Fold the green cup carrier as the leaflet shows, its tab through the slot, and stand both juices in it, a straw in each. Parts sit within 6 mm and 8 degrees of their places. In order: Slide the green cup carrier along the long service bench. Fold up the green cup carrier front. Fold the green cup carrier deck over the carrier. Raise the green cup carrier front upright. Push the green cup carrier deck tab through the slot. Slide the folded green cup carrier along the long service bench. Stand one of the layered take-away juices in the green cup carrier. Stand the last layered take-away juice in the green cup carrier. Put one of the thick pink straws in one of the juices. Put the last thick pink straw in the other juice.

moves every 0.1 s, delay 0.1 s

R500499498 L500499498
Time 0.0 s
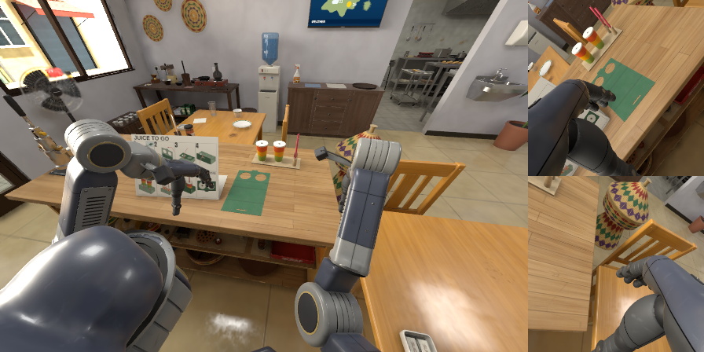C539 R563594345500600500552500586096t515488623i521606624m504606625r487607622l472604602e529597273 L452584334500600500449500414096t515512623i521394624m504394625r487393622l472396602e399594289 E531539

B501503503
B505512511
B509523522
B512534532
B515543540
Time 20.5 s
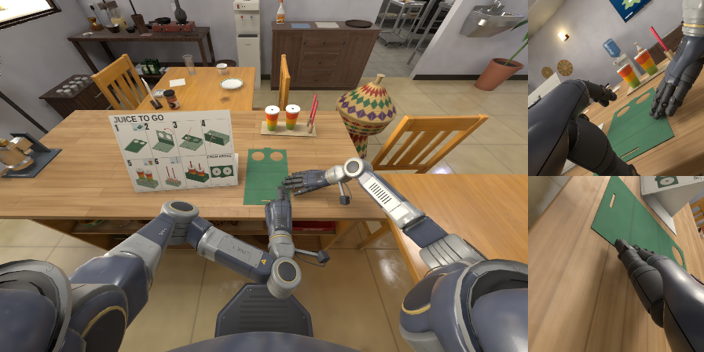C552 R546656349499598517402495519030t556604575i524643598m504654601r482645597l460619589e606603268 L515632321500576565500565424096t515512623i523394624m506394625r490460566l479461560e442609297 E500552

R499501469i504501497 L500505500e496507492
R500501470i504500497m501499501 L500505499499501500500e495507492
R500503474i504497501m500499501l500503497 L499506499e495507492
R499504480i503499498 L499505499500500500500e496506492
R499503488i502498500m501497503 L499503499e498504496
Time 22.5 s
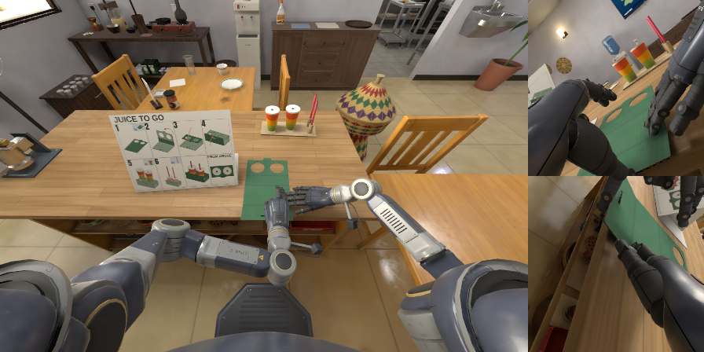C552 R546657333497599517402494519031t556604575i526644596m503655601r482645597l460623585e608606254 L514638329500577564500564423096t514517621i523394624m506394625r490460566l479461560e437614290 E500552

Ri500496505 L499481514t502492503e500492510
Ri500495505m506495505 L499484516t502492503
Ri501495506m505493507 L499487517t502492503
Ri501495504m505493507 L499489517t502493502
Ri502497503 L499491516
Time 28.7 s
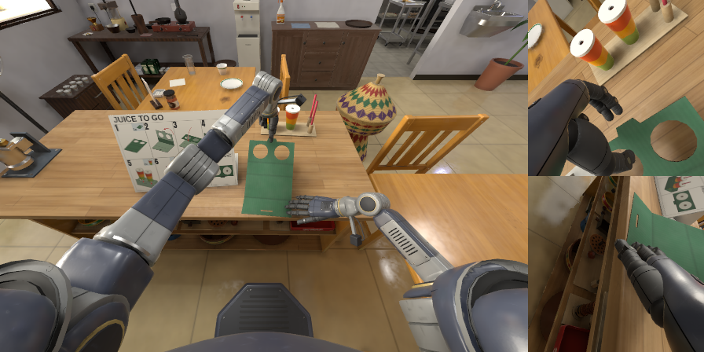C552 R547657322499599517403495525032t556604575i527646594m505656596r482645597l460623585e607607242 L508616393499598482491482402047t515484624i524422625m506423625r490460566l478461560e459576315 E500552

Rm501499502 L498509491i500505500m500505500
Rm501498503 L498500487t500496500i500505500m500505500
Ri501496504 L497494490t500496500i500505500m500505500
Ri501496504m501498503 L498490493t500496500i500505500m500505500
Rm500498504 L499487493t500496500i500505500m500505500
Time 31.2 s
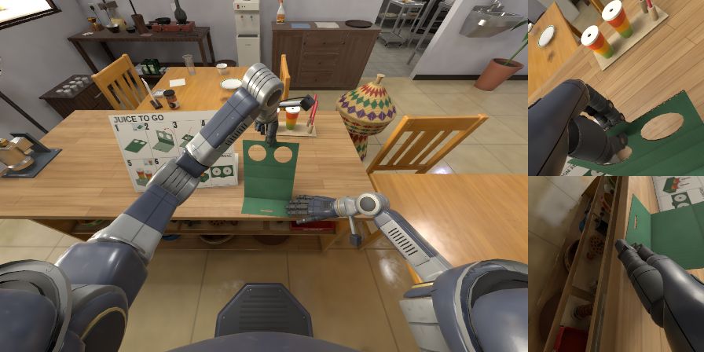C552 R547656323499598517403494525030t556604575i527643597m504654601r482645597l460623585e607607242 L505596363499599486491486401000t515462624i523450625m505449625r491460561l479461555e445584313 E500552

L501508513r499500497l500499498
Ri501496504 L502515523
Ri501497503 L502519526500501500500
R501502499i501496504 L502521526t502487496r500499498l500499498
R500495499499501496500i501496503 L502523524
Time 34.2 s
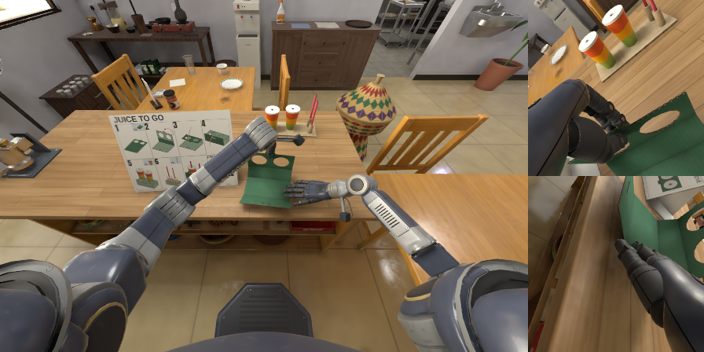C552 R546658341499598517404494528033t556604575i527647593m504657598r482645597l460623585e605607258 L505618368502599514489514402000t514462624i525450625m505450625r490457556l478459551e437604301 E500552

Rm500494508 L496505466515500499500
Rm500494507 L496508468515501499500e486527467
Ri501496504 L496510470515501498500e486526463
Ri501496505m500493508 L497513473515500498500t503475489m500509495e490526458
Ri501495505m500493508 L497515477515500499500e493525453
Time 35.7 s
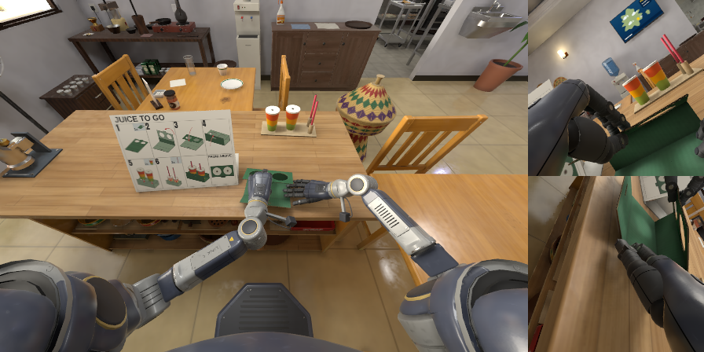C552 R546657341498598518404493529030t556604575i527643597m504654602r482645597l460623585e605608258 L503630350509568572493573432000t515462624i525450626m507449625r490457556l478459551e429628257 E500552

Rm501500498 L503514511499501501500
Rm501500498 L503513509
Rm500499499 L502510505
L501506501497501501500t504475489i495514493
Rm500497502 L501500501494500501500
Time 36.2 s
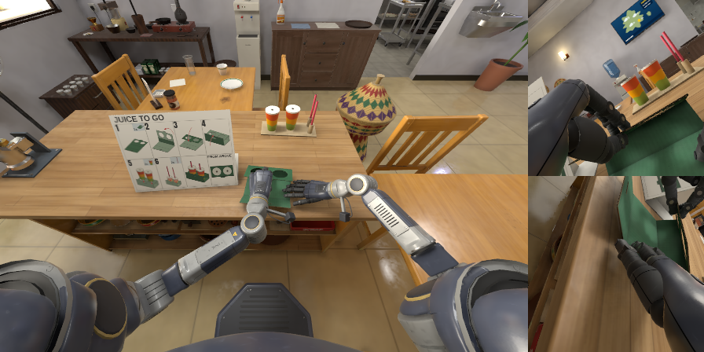C552 R546657341499598517404494529032t556604575i527645594m505655597r482645597l460623585e605607258 L504632354509568573493573433000t515462624i526450626m507449625r490457556l478459551e429628259 E500552

Ri501494507m500497503 L501494503492500502500
Rm500497504 L502492503491501502500
L502491504491501502500
Ri501493508m500497505 L502490504492501502500m498509496
Rm500497505 L502491503493501501500
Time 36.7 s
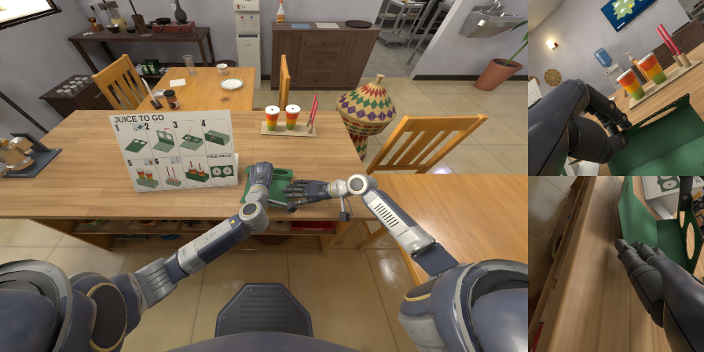C552 R546657341499598517404494529031t556604575i527645594m505655598r482645597l460623585e605607258 L504627356508577563492564423000t516463624i527451625m506450624r490457556l478459551e430625267 E500552

Ri501493509 L502495501495501501500
Ri501492509m500496505
Rm500496505
Ri500491509m500496505
Ri501492508m500496506 L501501500t502482493i495509496m500505497
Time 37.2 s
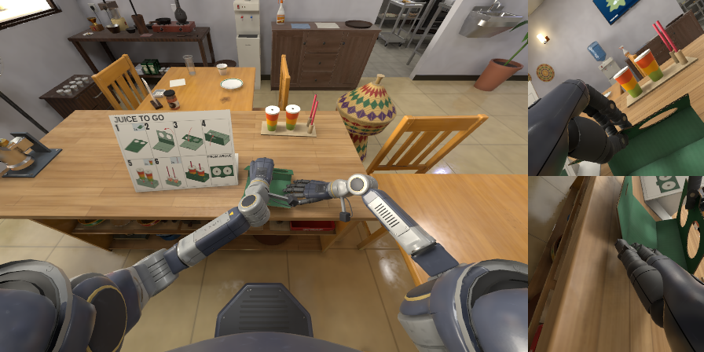C552 R546657341498598518404493529031t556604575i527644596m504654600r482645597l460623585e605607258 L504626357508580560491561421000t515463624i527451625m505451624r490457556l478459551e430624271 E500552

Lt501495498i498502499m500502499
Rm500495506 Lt500501500i500499500m500499500
Lt500502500i502496501m500497500
Rm501495506 Lt500502500i502495501m500496500
Lt501503500i501495500m500494500
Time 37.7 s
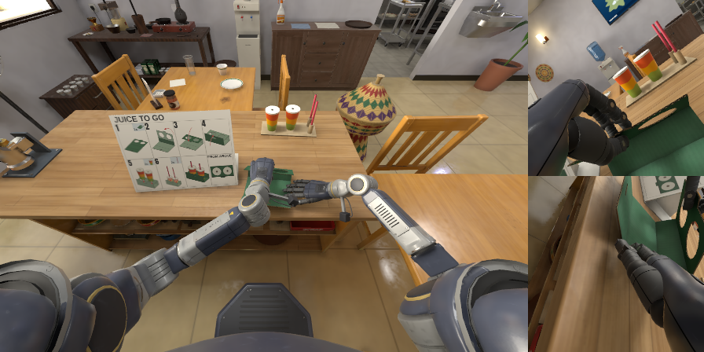C552 R546657341498598518404493529030t556604575i527643597m504654601r482645597l460623585e605607258 L504626357508580560490560421002t515466624i527449625m505448624r490457556l478459551e430624271 E500552

Lt500511500i499488500m500486501r500503503l501502503
Lt500519500i500477501m500483501r500502506l501502505
Lt500524500i497470500m501474501r500501505l500501504
Lt500523500i496471499m501473500r500500503l500500502
Lt500526499i498473499m501472500r500500502l500500502
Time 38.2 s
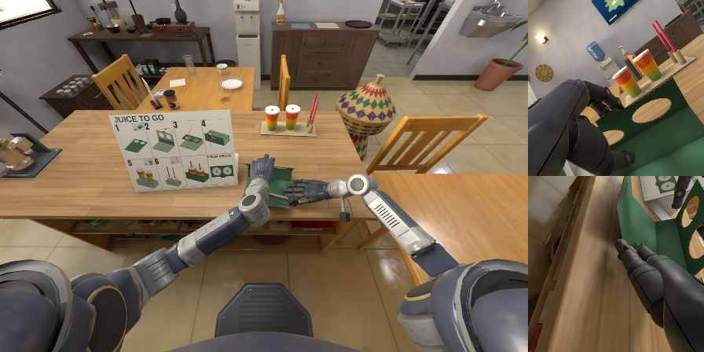C552 R546657341498598518404493529030t556604575i527643597m504654601r482645597l460623585e605608258 L504626357508580560490560421061t515492625i525415626m505417626r490459561l478460555e430624271 E500552

Ri500493508 Lt500520498i498482499m501480500r500500502
Rm500494506 Lm501485499r500500502l500500502
Lt500505499i499496499r500500502l500500502
Ri500492508 Lm500496500r500500502
Lr500500502l501500501
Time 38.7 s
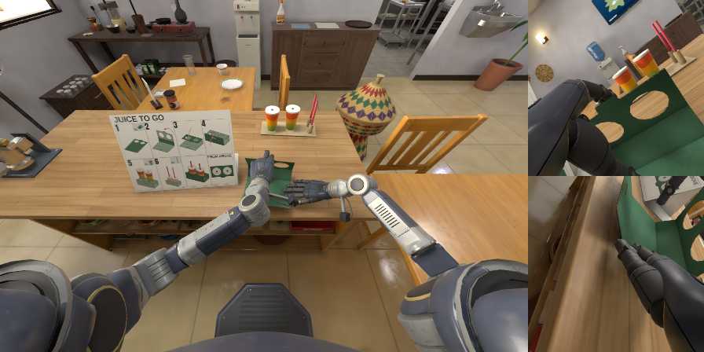C552 R546657341498598518404493528030t556604575i526643597m504654601r482645597l460623585e605608258 L504626357508580560490560421096t515513623i524394624m507394625r490460565l478461558e430624271 E500552

Ll501500501
Ri501493506m501495505 L501499500498500500500
L507497500492500501500
L513494501485500502500
Ri501492508m501494506 L517493501482500502500
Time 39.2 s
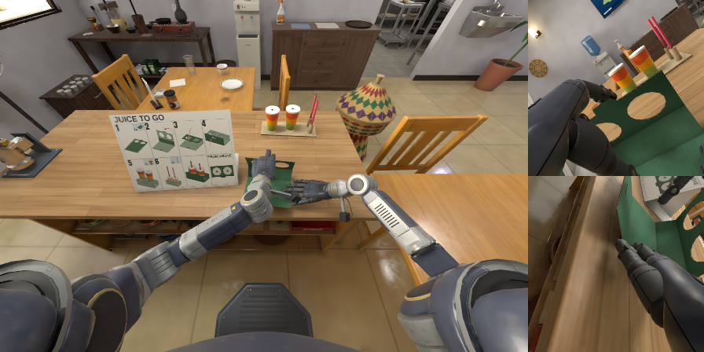C552 R546657341498598518404493529030t556604575i527643597m504654601r482645597l460623585e605608258 L507625357506587550490550414096t515512623i524394624m506393626r490460566l479461559e433621280 E500552

L518492500481500502500
Rm501494507 L517493500481501503500
Rm501495506 L517493500482501502500
Rm501493508 L517493500482500502500
Rm501494507 L516493501482500502500
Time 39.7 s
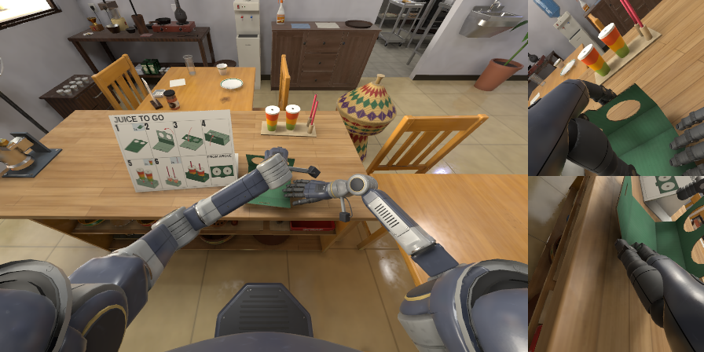C552 R546657341498598518404493529030t556604575i527643597m504654601r482645597l460623585e605607258 L517622356502599516488516402096t515512623i524394624m506393626r490460566l479461559e445609297 E500552

L516494501482501502500
L515495499483501502500
L508500492490500501500
L500504485e498502498
Ri500492509 L496506481501501501500
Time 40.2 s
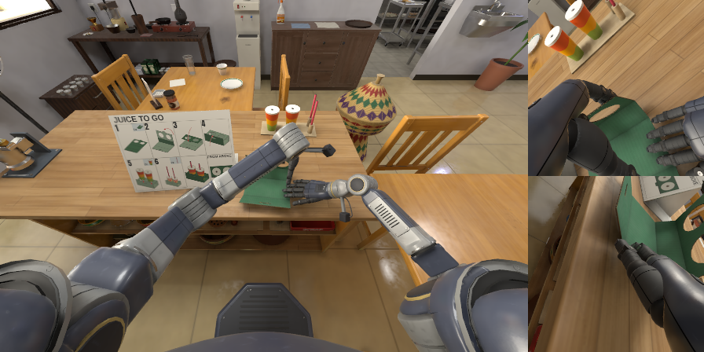C552 R545657341498598518404493529030t556604575i527643597m504654601r482645597l460623585e605608258 L523621352499600493487493401096t515512623i524394624m506393626r490460566l479461559e453602303 E500552

L495505482501502503500
Ri500493508 L496507483501503504500
L497509483502503504500
Ri501494507 L497511482503503503500
Ri501493508 L496512483505503503500
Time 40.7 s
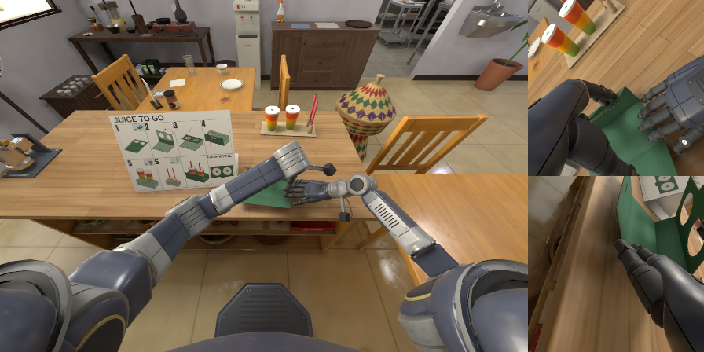C552 R545657341498598518404493529030t556604575i527644597m504654602r482645597l460623585e605608258 L521626342493600497482496402096t515512623i523394624m506393626r490460566l479461559e450607299 E500552

R501506498i500491509 L496514486508502503500
Ri500489511 L497516488510502502500
Ri501494506 L497517489511502501500
Ri501491508 L497517490512501500500e487514485
Ri501492508 L498515492513501499500
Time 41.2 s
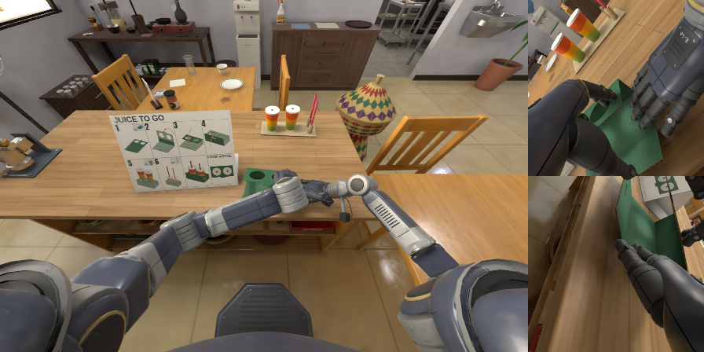C552 R545657341498598518404492529030t556604575i526643598m504654602r482645597l460623585e605608258 L519634336490598517479515403096t515512623i524394624m506393626r490460566l479461559e445614291 E500552

Ri501495505m501494506 L498513495512501499500
Ri501494505 L498512496511501499500
Ri501494505 L499510497509500499500
Rm502493506 L500506498505500499500
Ri501493507
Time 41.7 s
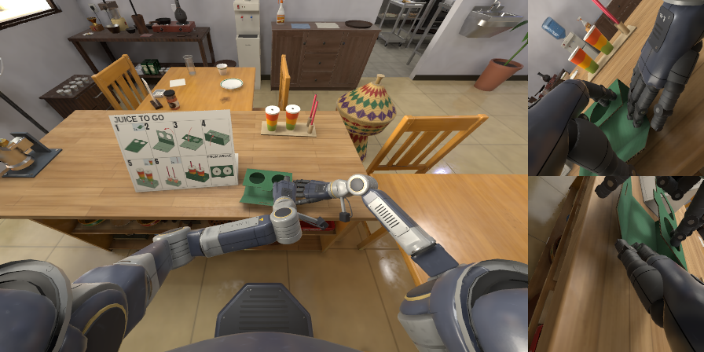C552 R546657341498598518405493529030t556604575i527643597m504654601r482645597l460623585e605608258 L519639335493593535478533408096t515512623i524394624m506393626r490460566l479461559e441619284 E500552

Rm502493507
Rm502492507
Rm502493507
Ri501493508 Li500501500
Rm502493508 L499500500
Rm502492509
Ri501494507m502493508 Li500501500
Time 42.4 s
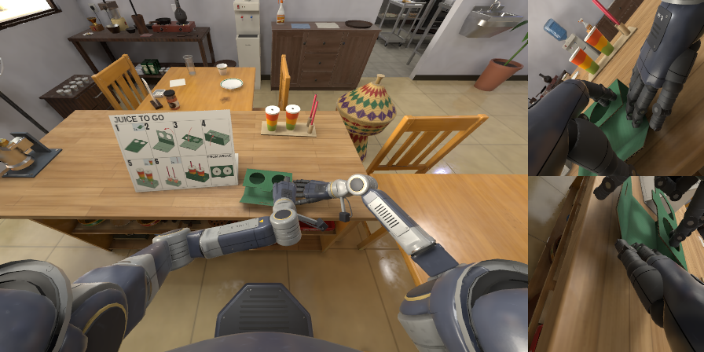C552 R545657341498598518404493529030t556604575i527643597m504653601r482645597l460623585e605607258 L519639335493593535478533408096t515512623i524394624m506393626r490460566l479461559e440619284 E500552

Rm502492509 Li500502500
Li500503501
Rm501493508 Li500504501
Li500505502
Ri501493507 L500500501t500492501i500514502m500509499
L500500503t500488502i500515501m500512500
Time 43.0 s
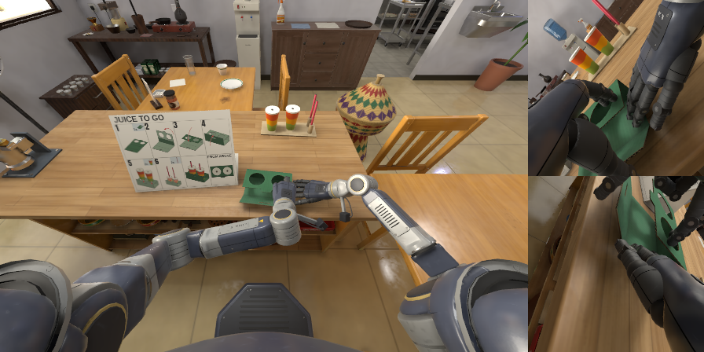C552 R546657341498598518404493529030t556604575i527643597m504654602r482645597l460623585e605608258 L519639335493593535478533408096t515512623i524398625m506394626r490460566l479461559e441619284 E500552

Ri501494506 L500499504t500487501m500512500
Ri502495505 L500498504t500488500i500509499m500512500
L500498503t500502500i500509500m500512500
L500499503i500505500m500511500
Rm502492508 L501499503i500504500m500505500
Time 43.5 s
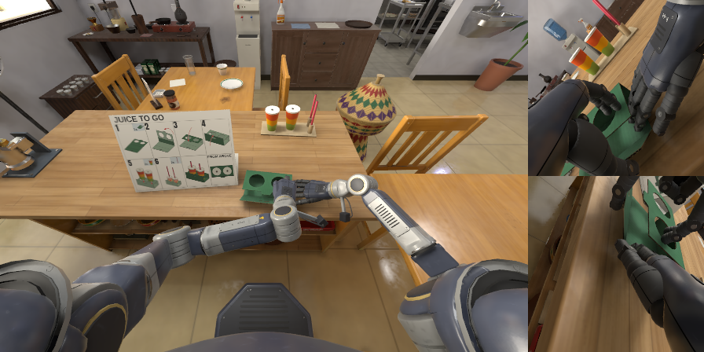C552 R546657341498598518405493529030t556604575i527643597m504654602r482645597l460623585e605608258 L520639337493593535478533408069t515500625i524416625m506415625r490460566l479461559e441618286 E500552

L501499503t500498500i500501500m500499500
L500499503t501491501i500502500m500500499r500500499l500500499
L500499504t501487501i500503500m500503499r500500497l500500497
L500499504t501488501i500504500
L500499504t500490500i500504500m500504500r500500497l501500497
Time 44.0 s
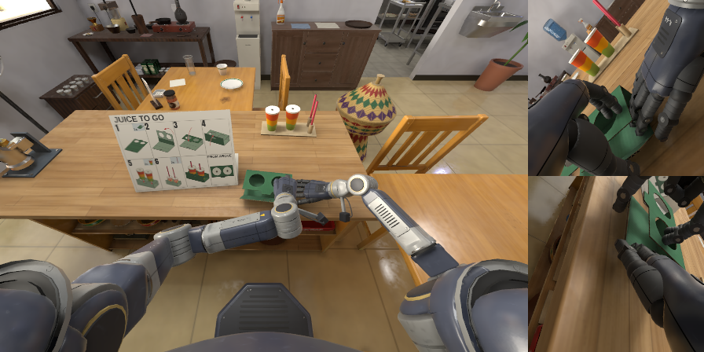C552 R546657341498598518405493529030t556604575i527643597m505654602r482645597l460623585e605608258 L520638339493593535478533408063t515497625i524420625m506418625r490460565l479461558e442618287 E500552

Ri501494505 L500499503t500492500i500505500m500504500r500500497
L500499503t500493499i500505499m500505500l501499498
Ri501495505m501492509 L500499503t500492499i499506499m500506500r500500497l500500498
L500499503i499506500m500506500l500500498
L500499503i500506500m500505500r500499497l500500498
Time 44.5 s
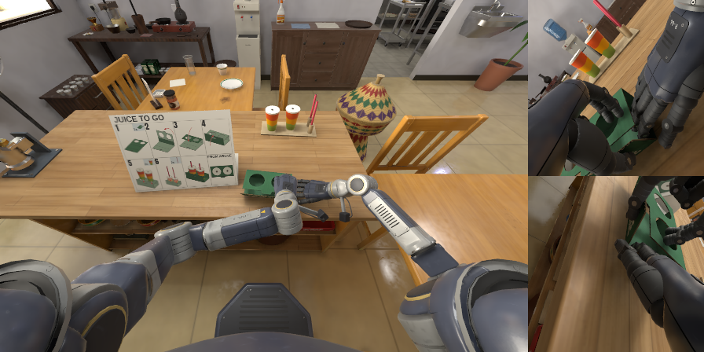C552 R546657341498598518405493529030t556604575i527643596m505654601r482645597l460623585e605608258 L520638341493593535478533408045t515486625i524427625m506425624r490460560l479460554e442617288 E500552

Ri501495506m501492508 L500499503t501497499m500504500l500499499
Rm501493507 L500499502i500503500r499498500
Ri501494507m501492508 Lt500499499r499499502l500500502
Ri501494506m501491509 Lt500499500r500500503
Lr500501503l500501503
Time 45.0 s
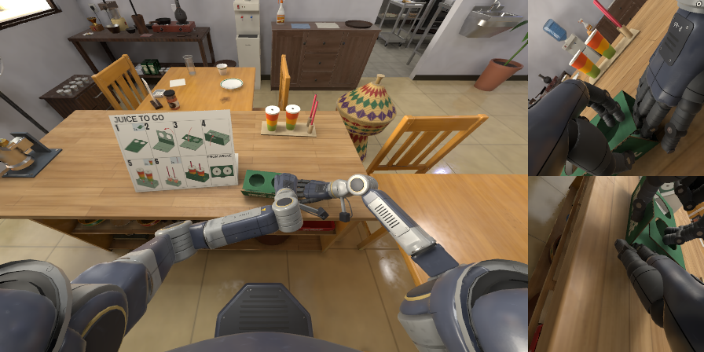C552 R546657341498598518405493529030t556604575i527643597m504654602r482645597l460623585e605608258 L521637342493593535478533408039t515486624i523433625m506431624r490458559l479460554e442617288 E500552

Lm500499500r500501503
Lt501499500i501500500m500499501l500500502
L499499501500502500500r500500502l501500502
Ri500495506 L499498502500507500500i500499500r500500502
L500498503500510500500t500498500e487498501
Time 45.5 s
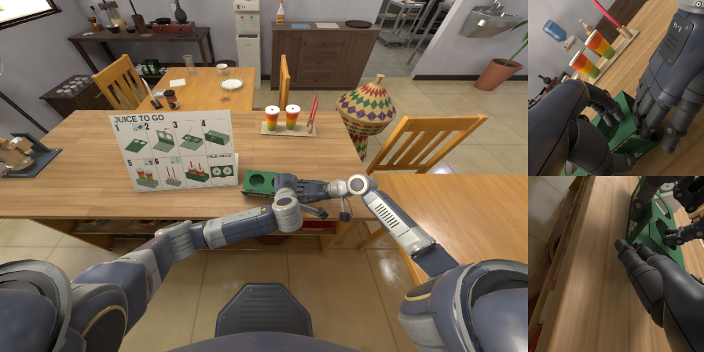C552 R545657341498598518405493529029t556604575i527643597m504653602r482645597l460623585e605608258 L521637342494593535475533409041t515487624i524433625m506430625r490459563l479461557e441617288 E500552

L500498503500510500500l500500501
Ri501495505 L499498503500510500500
Ri501496504 L498499502500510500500
L497500502500510500500
Ri501495505 L497501502500509500500r500500501
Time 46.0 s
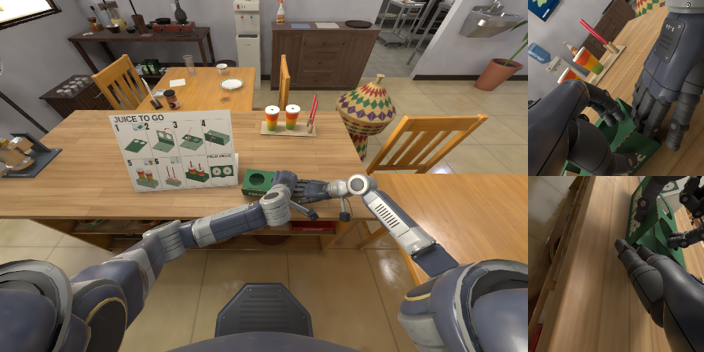C552 R545657341498598518404493529030t556604575i526643597m504653602r482645597l460623585e605608258 L521636344500593536458533415042t517488624i523432625m506430625r490459564l479461558e433616287 E500552

L497501502500508500500t497499500i500488500m500489500l500500501
L497501501500508500500t497499500i500486500r500501501
Rm502492509 L497501501500508500500i500486500
L497501502500508500500t497498500i500496500r500500501e487495501
L497500503500509500500t496497500i500501500
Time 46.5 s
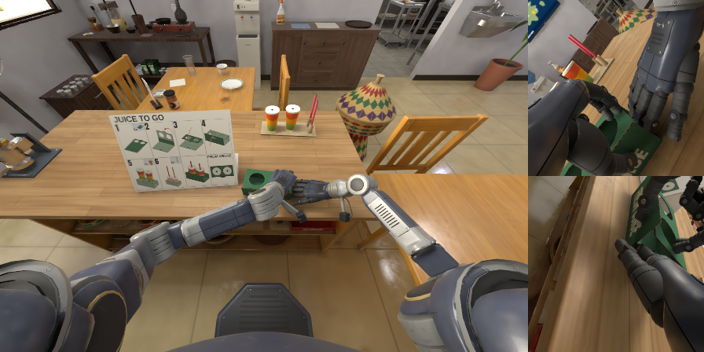C552 R546657341498598518404493529030t556604575i526643597m504654602r482645597l460623585e605608258 L520637344505593535446533422055t517489624i523418625m506420625r490460566l478461559e429615286 E500552

Rm502492508 L497500503500512500500
Ri502495505m502493507 L497500503500514500500
L496499504500514500500t496497499
Rm502491509 L497499503500511500500
Lt495497499
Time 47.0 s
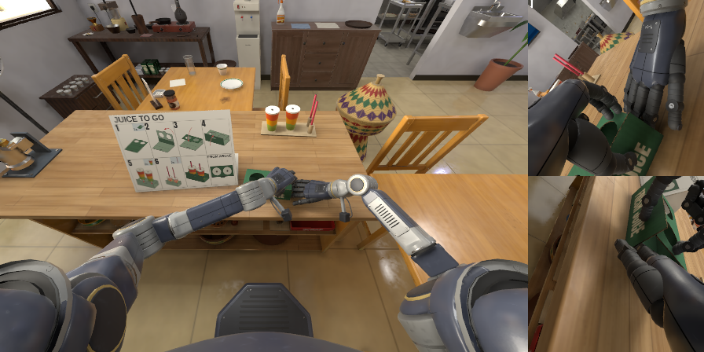C552 R546657341498598518405493529030t556604575i527644596m504654601r482645597l460623585e605608258 L520637345514593533429532438053t517488624i523419625m506419625r490460566l478461559e419609289 E500552

hold
Rm503491509 Lt494497500
Ri502495506
R501503498
R500499498e505492509 L498500501
R500495499
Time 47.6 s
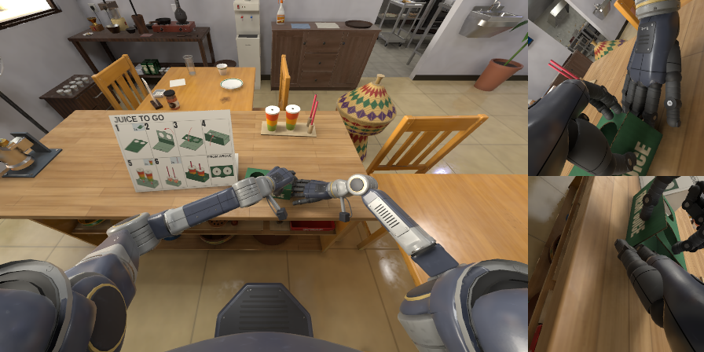C552 R546656341499598518405493529029t556604575i527643598m504653603r482645597l460623585e606607259 L520637345515593532428533439053t516488624i523419625m506419625r490460566l478461559e419609289 E500552

R501493500
R503494502i500497503 L499500500t496498500
R506496504i499501499
R510496504i499504495m501498502 Lt499499500
R514496500i499505495 Lt503501500
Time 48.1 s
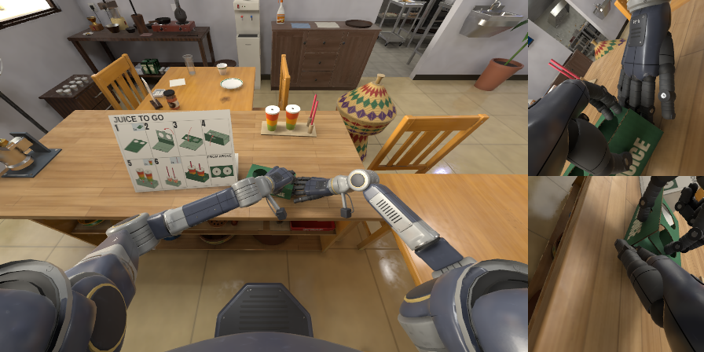C552 R548653342501599516404497529024t556604575i528639601m507647609r482645597l460623585e607604261 L519637345515593533428532439051t510485624i523419625m506419625r490460566l478461559e418609289 E500552

R517496497 Lt504502500
R520495496m499501500 Lt504502500
R525492495m498506494 L500497497
R530487494m498506493e510490490 L500492494t501501500e498496503
R530480494500500501500m499505494 L500485493
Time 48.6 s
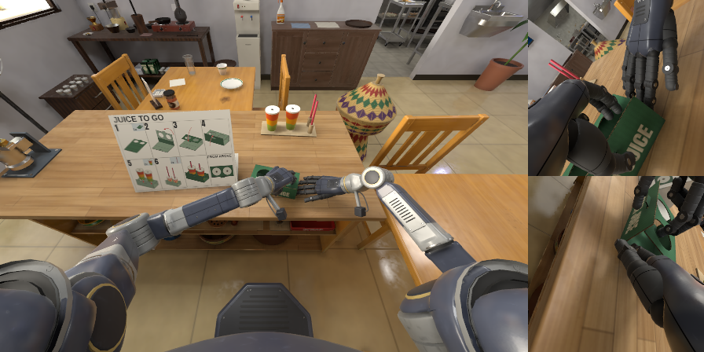C552 R558651341502599516404497528027t556604575i527644597m506648608r482645597l460623585e609603256 L519636345515593532427532439052t515487624i523419625m506419625r490460566l478461559e418609289 E500552

R525472493499500504500 L498478495
R519464492498500507500 L498474496
R515459492498500508500 L498473497
R509467494499501507500e507489498 L498479497
R503484497 L499489498
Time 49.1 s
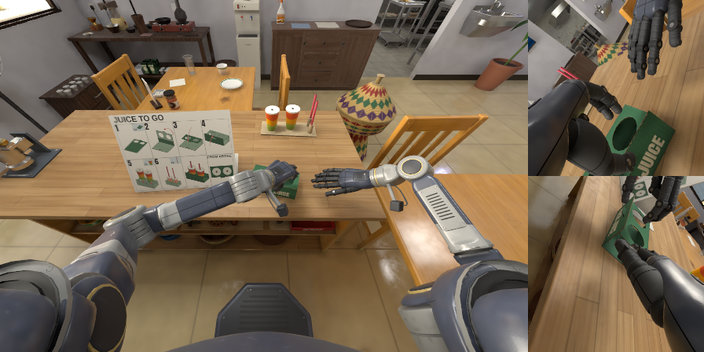C552 R571633337491598515405487529030t556604575i527644597m505653602r482645597l460623585e615596251 L519623343515593533427533439053t515487624i523419625m506419625r490460566l478461559e417603294 E500552

hold
hold
hold
R496521495500505495500 L499481497500499500500t500508500i500492500m500491500e501490510
R492541490500509491500 L500465495498497500500t500517500i500484500m500483500e506481520
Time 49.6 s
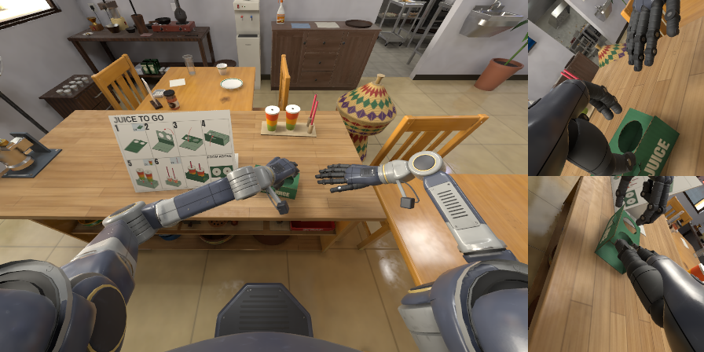C552 R572631337490598515405486529030t556604575i527644597m505653602r482645597l460623585e616596250 L519622342515593532427532439053t515487624i523419625m506419625r490460566l478461559e418603294 E500552

R485540492501509492500 L504469500494492501500t500522499i500478499m500477500
R481531497501506494500 L508481507492486501500t500517499i500484499m500483500
R478523502501503496500 L511490512491484501500
R476516504 L511495513490484501500t500503499
R476510504 L510496512490484501500
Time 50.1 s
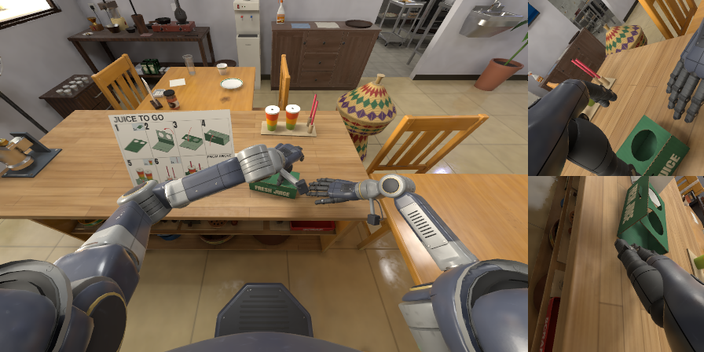C552 R564649335504599516409498541030t556604575i527644597m505653602r482645597l460623585e610603246 L522609345508597524440524424096t515511623i524394624m506394626r490460566l478461559e428594305 E500552

R477507504 L510497512491485501500
R480504504e497502511 L510499513491485502500
R483503503e498500510 L509502513490485502500
R489505502 L508510513490487501500
R492508501 L506518512491490501500
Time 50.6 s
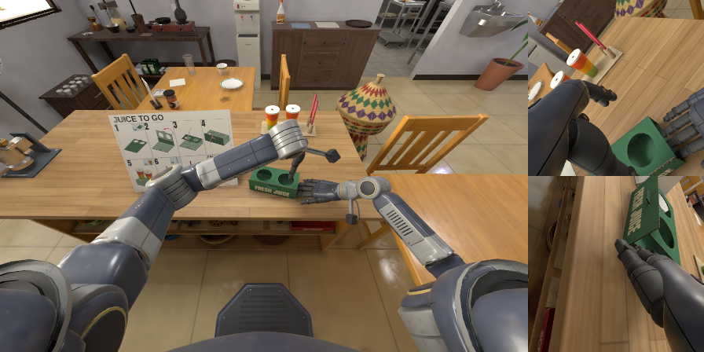C552 R552654338505599516409498541030t556604575i527644597m505653602r482645597l460623585e607606252 L528610352500600503467503406096t515512623i523395624m506394626r490460566l478461559e447587312 E500552

R495511500 L503523509493495502500e511500500
R497511499i500497503 L501523506496499501500e504502499
R499509498i500497503m500498503 L499514503
Ri501497502 L498505500500500500500
Ri501497503m501496505
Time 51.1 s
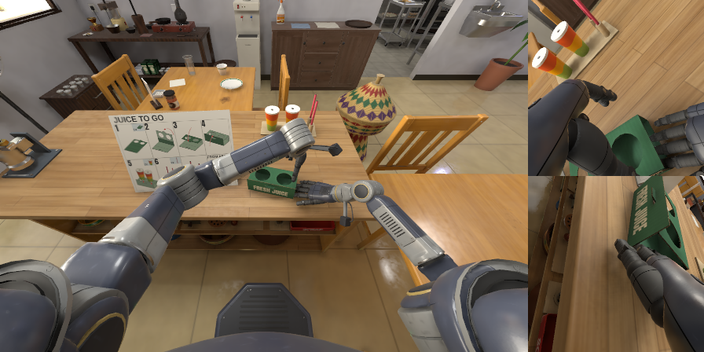C552 R550658339502598517409495542033t556604575i526646593m503657598r482645597l460623585e605608252 L530620356498600494474493404096t515512623i523395624m506394626r490460566l478461559e450588312 E500552

R500505499i502497504m501496504
Ri502498503m502496505
Ri502496504m502494507
Ri502495506
Rm501493509 L499498499
Ri502493508m501493508
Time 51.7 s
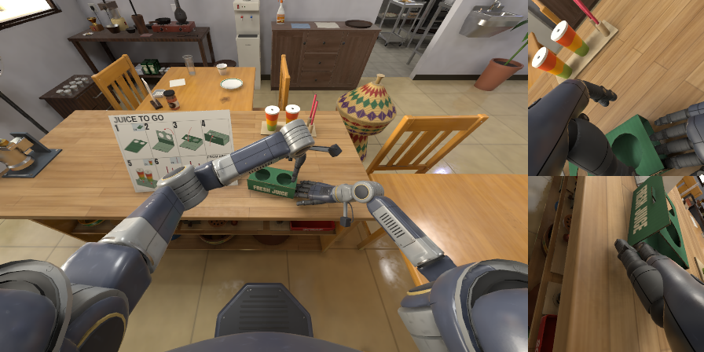C552 R550658339501598518409494542033t556604575i527646593m504657598r482645597l460623585e605608251 L530620356498600494474494404096t515512623i523395624m506394626r490460566l478461559e450588312 E500552

Ri502495506m501491510
Ri502494507 L499500500
Rm501491510
R501503498i502494507 L496494499501504499500
R501500500i502493508m502491510 L490483499502511497500
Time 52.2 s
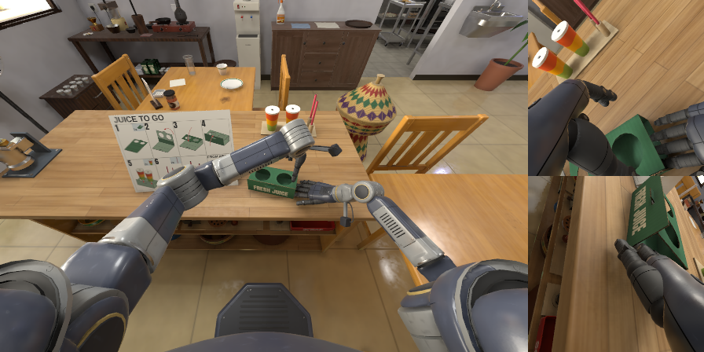C552 R550657339501598518409493542031t556604575i527644596m504655600r482645597l460623585e605608251 L529619356499600495472494404096t515512623i523395624m506394626r490460566l478461559e449588312 E500552

R501500504m502491510 L485477499503515495500
R501501509i501494506 L483477498503517495500
R501503516m499493507 L483481495503518495500
R500504522i498497503 L482486493503517495500
R500505526m497494506 L481491492503517495500
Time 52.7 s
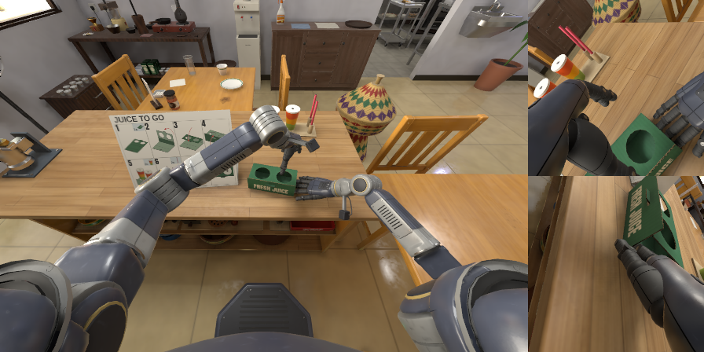C552 R550656346501598517409494541028t556604575i529641599m507651604r482645597l460623585e605607259 L521608354507600500443504418096t515512623i523395624m506394626r490460566l478461559e434590309 E500552

R499505527i497498502m496495505 L481494490503517496500e472509488
R499504527i497498502m496495505 L480494489503517495500e473508487
R499504527i497499502m496495505 L480494488503517495500
R500504523m497495505 L481494489503517495500
R500504517i498499502m497495505 L481495489503517496500
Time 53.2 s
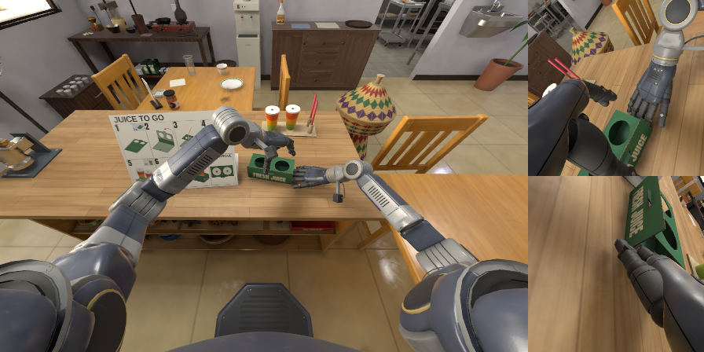C552 R549656360502599517409494540029t556604575i527643598m504653603r482645597l460623585e602604272 L511605348516599503420515442096t515512623i523395624m506394626r490460566l478461559e421596302 E500552

R500501511m498495505 L481495489504518496500
R500497506i499499501 L481495489503518495500
R501494503i499498502 L480495489503517495500
R502494503i500499500 L480495488503517496500
R504495503m500498502e503493506 L481494488503517496500
